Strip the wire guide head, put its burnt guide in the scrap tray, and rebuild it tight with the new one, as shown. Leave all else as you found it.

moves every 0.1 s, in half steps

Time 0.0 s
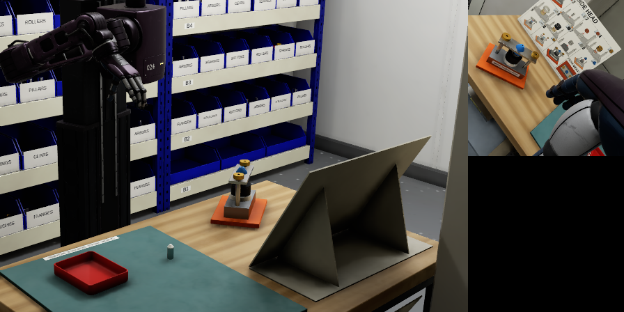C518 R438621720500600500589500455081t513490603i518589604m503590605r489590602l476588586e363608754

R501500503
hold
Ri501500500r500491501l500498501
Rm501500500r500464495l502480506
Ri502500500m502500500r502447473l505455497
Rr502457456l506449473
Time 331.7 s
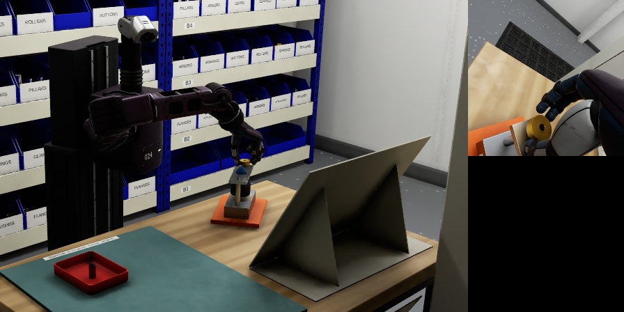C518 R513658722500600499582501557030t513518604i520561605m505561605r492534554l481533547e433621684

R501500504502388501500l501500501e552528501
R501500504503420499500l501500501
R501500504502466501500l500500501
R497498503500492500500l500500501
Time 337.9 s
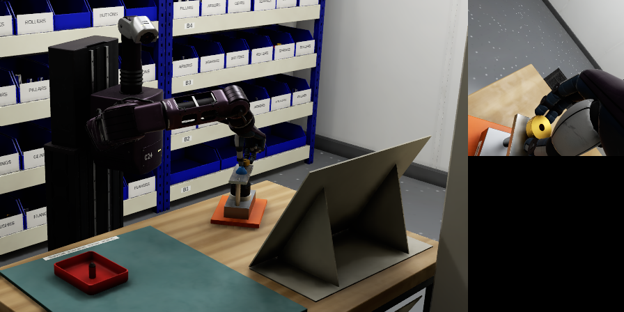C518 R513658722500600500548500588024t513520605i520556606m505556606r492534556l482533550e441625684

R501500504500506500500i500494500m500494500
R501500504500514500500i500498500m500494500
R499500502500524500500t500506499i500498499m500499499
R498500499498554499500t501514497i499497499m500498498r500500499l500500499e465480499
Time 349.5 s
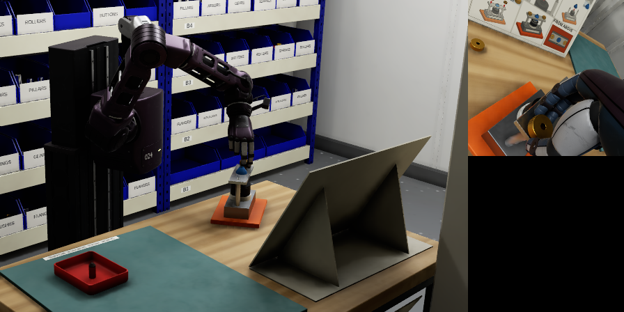C518 R513659722500600500519500402024t512520605i520557605m504557605r491535547l482534543e451587723

R501500503500404500500e440524415
R499500502500388500500t500498500m500503500r500500501l501500501e434558377
R499500502500384500500t501500500r500500503l500500502e435590365
R499500502500386500500l500499502e444604378
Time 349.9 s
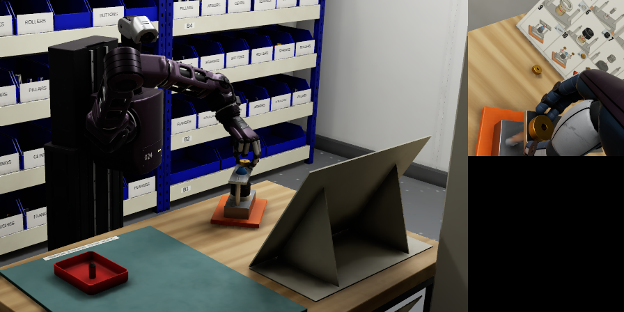C518 R513659722500600500583500445030t512518605i520560605m504560605r491534549l482534544e439597702

R499500502500386500500m501500500r500499505l500499505
R499500502500386500500
R501500503500390500500r500500504
R501500503500388500500r500500502
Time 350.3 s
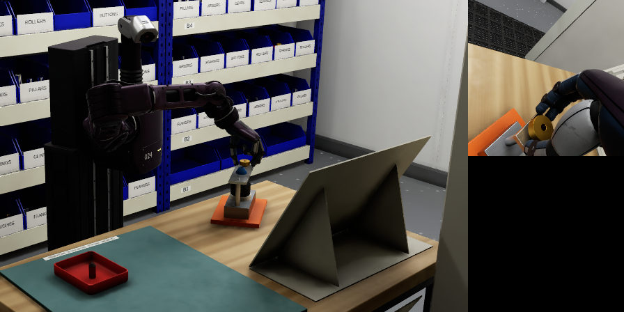C518 R513659722500600499598500522030t512518605i520560605m505560605r492534554l482533549e431615686

R502500501502390501500l501500501
R499500502502388501500r500500501
R499500502502390501500e553534499
R501500504503420499500
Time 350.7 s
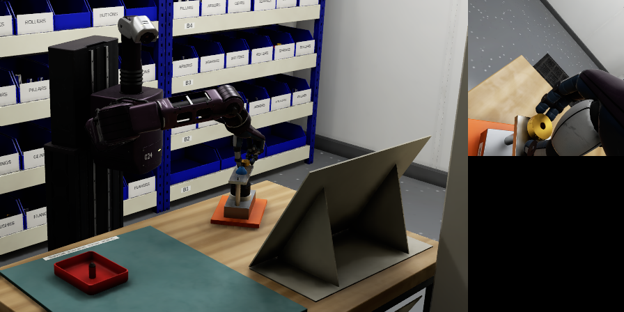C518 R513659722501600499555500584030t513518605i520560605m505560605r492534555l482533550e438625683

R501498504503464499500
R499500504500492500500
hold
hold
hold
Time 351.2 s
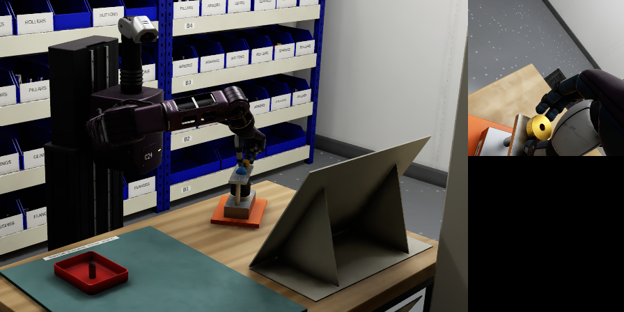C518 R513659722501600500548500588030t513518605i520560605m505560605r492534555l482533550e441626684

hold
Rt500505500i500495500m500495500
hold
R499500502499502502500t500505500i500495500m500495500
R499500502500506500500t500500499i500495500m500495500
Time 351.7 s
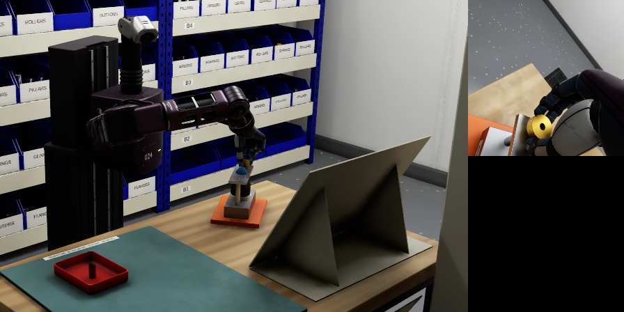C518 R513659722500600500549500587022t512521605i520555605m505555605r492534555l482533550e441626684

R501500504500514500500i500495500m500495500
R499500502500528500500t501507499i499498499m500498499e477488499
R500500500500564500500t502518496i499495498m499495497r500500498l500500499
R500500500500596500500t503528491i498491496m499491495l500500498
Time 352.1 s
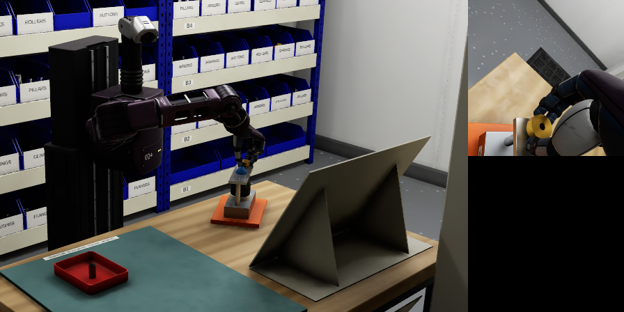C518 R513659722500600500574500567019t512522604i520554605m505553605r492534554l482533549e437623684

R499498504500610500500t503527490i498488496m499489495r500500497e453450514
R501498504500612500500t504526490i498486495m500488495l501500498
R501500504500614500500r500500498l501500498
R501500503501616498500r500500498e522444537
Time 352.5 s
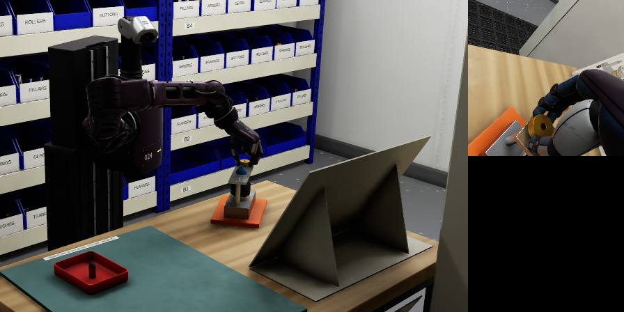C518 R513659722500600500600500494017t510524604i521553605m505554605r492534552l483533547e431612688

R501500503501618498500t506526490i497488496r500500498l500500498
R501498503500616500500e556430567
R501498503498596499500t507526490r500500498l500500498
R501498503498576499500e544450565
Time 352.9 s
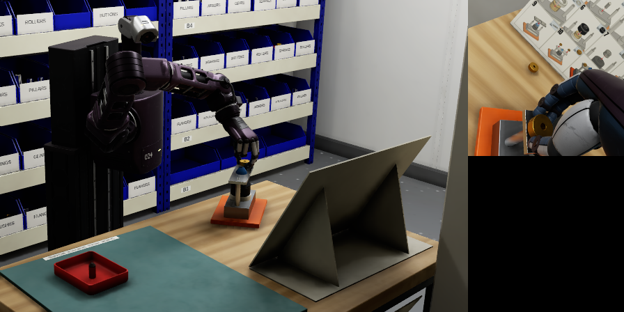C518 R513659722501600500570499428017t510523604i521553605m506554605r492533550l482533544e440599700

R501498503500564500500e538458563
R501498503499560502500t507526490i497487495r500501499l500501499e536458569
R501500504499558502500e534464568
R501498504500558500500e534468570
